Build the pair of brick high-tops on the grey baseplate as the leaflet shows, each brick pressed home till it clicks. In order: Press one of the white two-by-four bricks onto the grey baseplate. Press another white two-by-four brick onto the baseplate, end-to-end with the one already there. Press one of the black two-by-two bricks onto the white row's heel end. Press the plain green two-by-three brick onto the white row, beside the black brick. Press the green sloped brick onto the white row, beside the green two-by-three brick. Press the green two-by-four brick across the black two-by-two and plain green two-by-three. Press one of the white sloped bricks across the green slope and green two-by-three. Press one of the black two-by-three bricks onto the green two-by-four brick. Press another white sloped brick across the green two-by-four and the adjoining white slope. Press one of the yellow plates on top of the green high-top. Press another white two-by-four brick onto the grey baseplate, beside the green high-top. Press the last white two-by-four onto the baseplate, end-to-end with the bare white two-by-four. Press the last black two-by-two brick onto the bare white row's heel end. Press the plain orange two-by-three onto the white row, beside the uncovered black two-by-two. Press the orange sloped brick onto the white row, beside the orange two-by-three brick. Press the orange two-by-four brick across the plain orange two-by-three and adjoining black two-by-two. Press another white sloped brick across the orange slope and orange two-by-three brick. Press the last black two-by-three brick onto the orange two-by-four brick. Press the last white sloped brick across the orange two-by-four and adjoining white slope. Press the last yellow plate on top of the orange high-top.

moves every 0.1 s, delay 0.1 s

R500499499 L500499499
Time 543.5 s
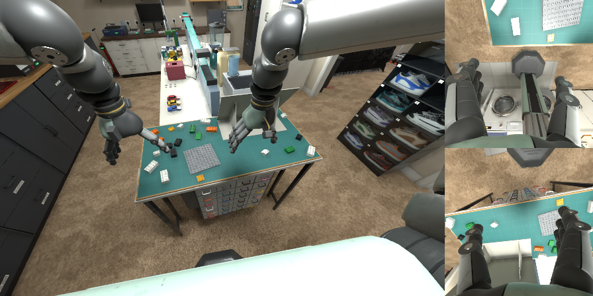C549 R523591338499600500401499487126t500425645i523574647m500574647r477574647e589499305 L436586324500600499599500513126t500576645i523426647m500426647r477426647e385495272

R500496499 L500496499
R501490499e499491501 L500490499e501491502
R501482498e499483502 L501482498e501482502
R500479498e499479502 L501479498e501479503
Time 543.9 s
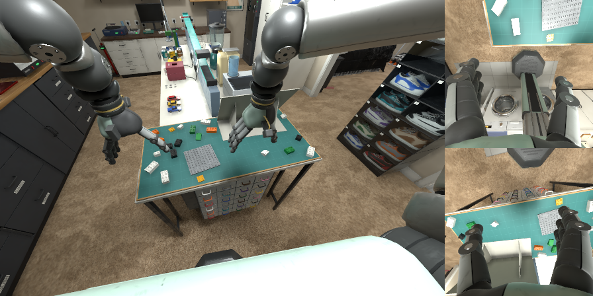C549 R524590338499600500401499487126t500425645i523574647m500574647r477574647e589500304 L436585324500600499599500513126t500576645i523426647m500426647r477426647e385496271

R500482498e498481502 L500482498e501482503
R500487499e498487502 L500487499e501487502
hold
hold
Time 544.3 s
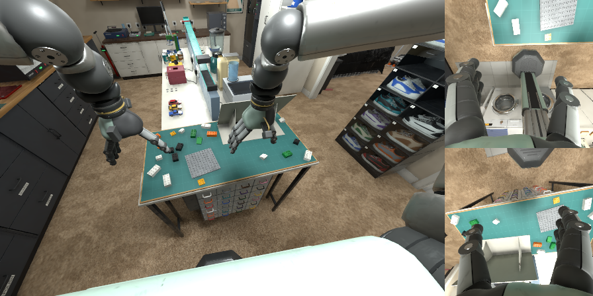C549 R523591338499600500401499487126t500425645i523574647m500574647r477574647e589499305 L436586324500600499599500513126t500576645i523426647m500426647r477426647e385495272

hold
hold
hold
B501500500
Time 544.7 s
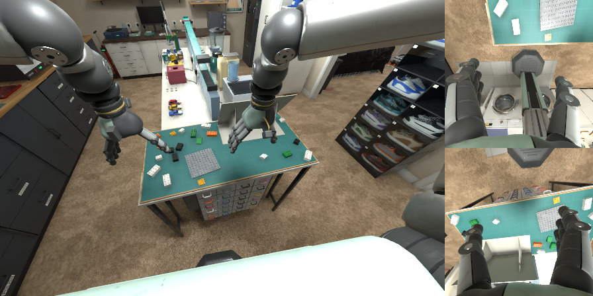C549 R523591338499600500401499487126t500425645i523574647m500574647r477574647e589499305 L436586324500600499599500513126t500576645i523426647m500426647r477426647e385495271

B507498502
B516494504
B525491506
B533488507
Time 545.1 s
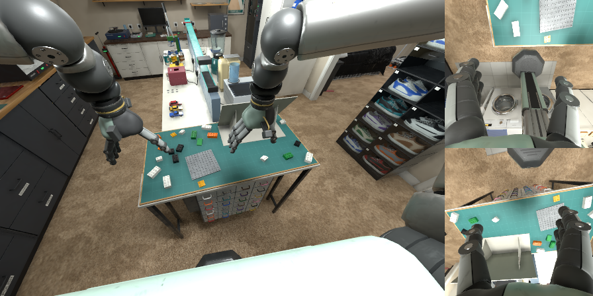C549 R523590339500600501401500487126t500425645i523574647m500574647r477574647e589499306 L436586325500600500599500513126t500576645i523426647m500426647r477426647e385495273

B540486509
B545485511
B548483512
B550482512
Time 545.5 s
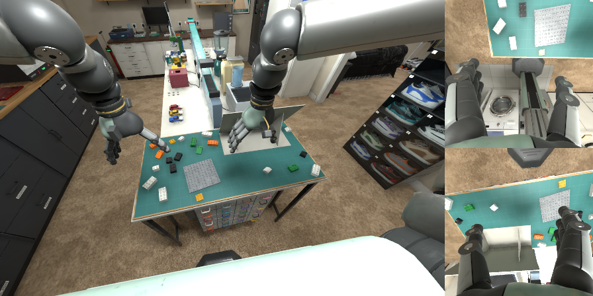C549 R523591338499600500401499487126t500425645i523574647m500574647r477574647e588499302 L436586324500600499599500513126t500576645i523426647m500426647r477426647e384495270

B551482512
B549484511
B545485511
B541486510
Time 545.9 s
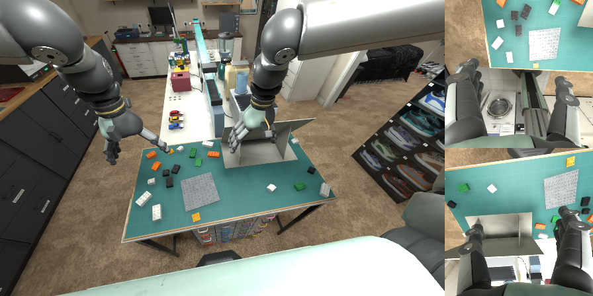C549 R523591338499600500401499487126t500425645i523574647m500574647r477574647e588499301 L436586324500600499599501513126t500576645i523426647m500426647r477426647e384495269

B535488508
B527490506
B518493504
B509497502
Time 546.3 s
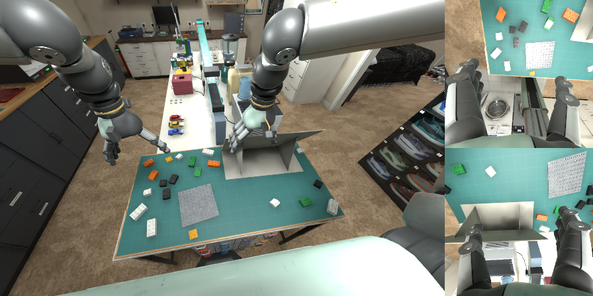C549 R523591337499600500401499487126t500425645i523574647m500574647r477574647e589498303 L436586323500600499599500513126t500576645i523426647m500426647r477426647e384495270

hold
hold
hold
hold
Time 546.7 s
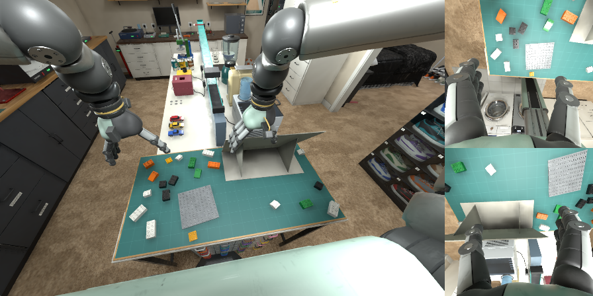C549 R523591337499600500401499487126t500425645i523574647m500574647r477574647e589499305 L436586323500600500599500513126t500576645i523426647m500426647r477426647e385495272

hold
hold
hold
hold
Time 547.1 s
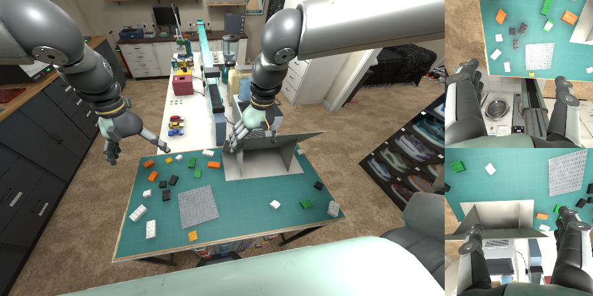C549 R523591338499600500401499487126t500425645i523574647m500574647r477574647e589499304 L436586324500600499599500513126t500576645i523426647m500426647r477426647e385495271

R500498498500501500500
R500497504499506500500
R499495513499512499500
R499493523498521499500
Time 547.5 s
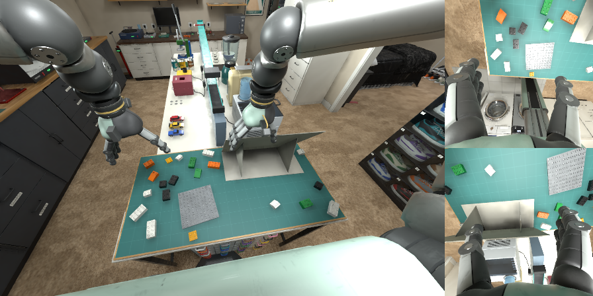C549 R523590340500600499400500493126t500425645i523574647m500574647r477574647e588499306 L436586324500600499599500513126t500576645i523426647m500426647r477426647e385495272

R498490531496529499500 L500500500
R498489535495533499500e474497509
R498489536496535499500e471495507
R498489537496535500500e473502510
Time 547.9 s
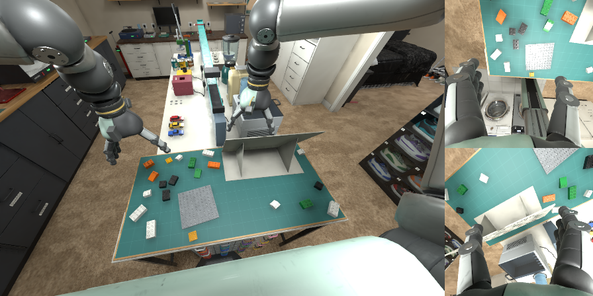C549 R523586354499600493407502537126t500425645i523574647m500574647r477574647e580499309 L436586324500600499599500513126t500576645i523426647m500426647r477426647e385495271

R499491536496535501500e475508513
R499493537496535502500e474508512
R499494537497535502500e474510512
R499495537497535502500e476515513
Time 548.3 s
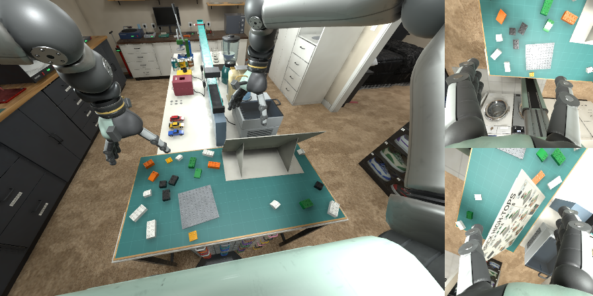C549 R522583371492599488440505580126t500425645i523574647m500574647r477574647e569500314 L436586324500600499599500513126t500576645i523426647m500426647r477426647e385495271

R499496536497535503500e477515512
R500497535498534504500e479517512
R500498532499531504500e481520513
R500499526499526503500e483519511
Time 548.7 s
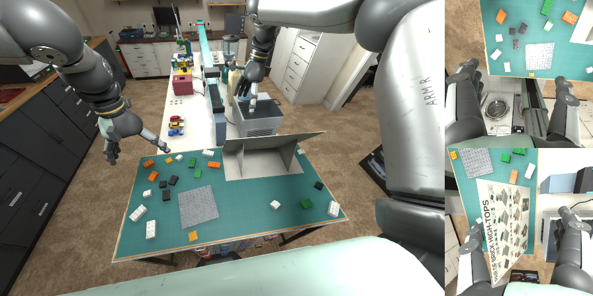C549 R522581387481598490489508599126t500425645i523574647m500574647r477574647e560506319 L436586324500600499599500513126t500576645i523426647m500426647r477426647e385495271

R500499519500519502500e488513507
R500500510501511501500e493508504
R500499503500506501500e497504502
hold
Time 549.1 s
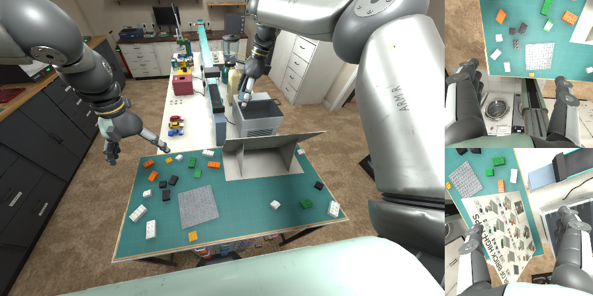C549 R522581395476597494513509599126t500425645i523574647m500574647r477574647e556511322 L436586324500600499599500513126t500576645i523426647m500426647r477426647e385495271

hold
hold
hold
hold
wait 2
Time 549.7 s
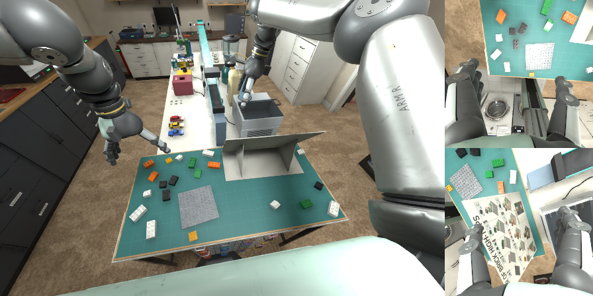C549 R522581395476597495515509599126t500425645i523574647m500574647r477574647e556511322 L436586324500600499599500513126t500576645i523426647m500426647r477426647e385495271

R501499496
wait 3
Li500499500r500499500
Li500494497r500494497
R501500497 Li500484492r500484492
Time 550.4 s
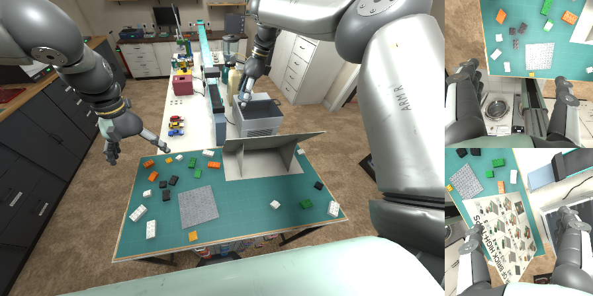C549 R522581395476597494514509599126t500425645i523574647m500574647r477574647e557511322 L436586324500600499599500513126t500576645i523426647m500426647r477426647e385495271

Li500480489r500480489
hold
Li500487491r500487491
Li500490492r500490492
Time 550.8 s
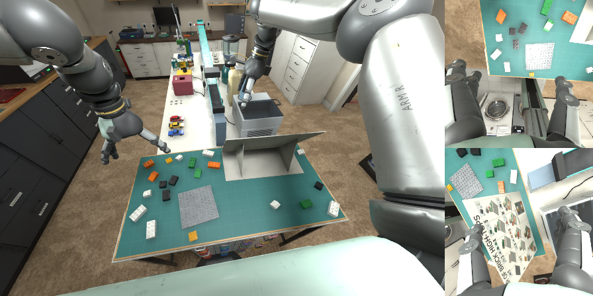C549 R522581395476597494514509599126t500425645i523574647m500574647r477574647e557511322 L436586324500600499599500513126t500576645i523408637m500426647r477408637e385495271

hold
hold
L499506495t500497500m500503500
L497514491500499500500t500494500m500506500
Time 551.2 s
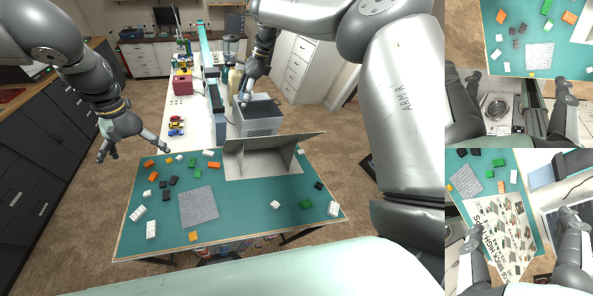C549 R522581395476597494514509599126t500425645i523574647m500574647r477574647e557511322 L436586324500600499599500513126t500576645i523399630m500426647r477399630e385495271

L495523485500498500500t500491500m500509500
L493531481500498500500t500490500m500510500
L492537479500498500500t500490500m500510500
L492539478501497500500t500491500m500511500
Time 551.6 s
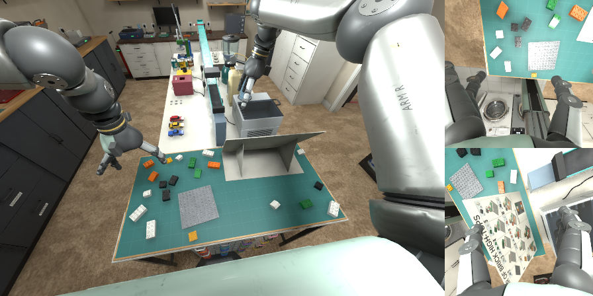C549 R522581395476597494514509599126t500425645i523574647m500574647r477574647e557511322 L433596318500600499599501515114t500567645i523398629m500435647r477398629e380500271

L492540478501497500500m500511500e483529504
L493540478500498500500t500494500m500511500e483531505
L493540478500498500500t500494500m500511500e483533505
L493539479501497500500t500493499m500511500e484535504
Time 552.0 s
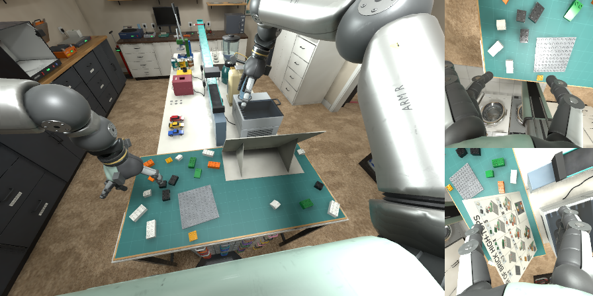C549 R522581395476597494514509599126t500425645i523574647m500574647r477574647e557511322 L430614309500600499598500518093t500559646i523398629m500448647r477398629e373511273

L492540479t500492499m500511500e487534503
L492540479500498500500t500492499m500505500e487537501
L493540479500497500500t500491500m500504500e488538500
L493540479t500491500m500502500e489540497
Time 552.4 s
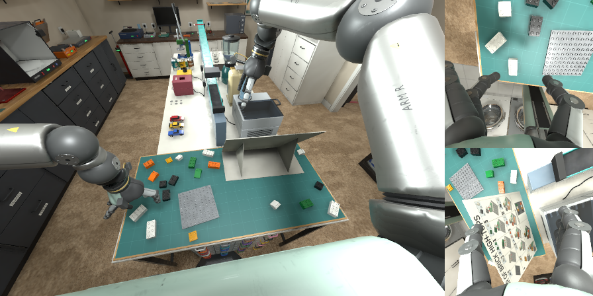C549 R522581395476597494514509599126t500425645i523574647m500574647r477574647e557511322 L426630301500600500598500521075t500552645i523398629m500459647r477398629e366527274

L494538481501498500500t500491500e491538495
L494536482501497500500t500495500i500502501m500513498r500502501e491538491
R501499498 L495530485t500501500i500500499m500501500r500500499
L496521488t500499500i500499499r500499499
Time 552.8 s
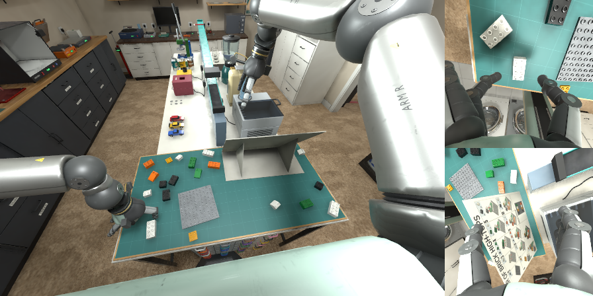C549 R522581395476597494514509599126t500425645i523574647m500574647r477574647e557511322 L423647293500600500597500525064t500543645i523398629m500461647r477398629e361544271

L498512493t500498500
L500506496500499500500t500497500i500499500r500499500
hold
hold
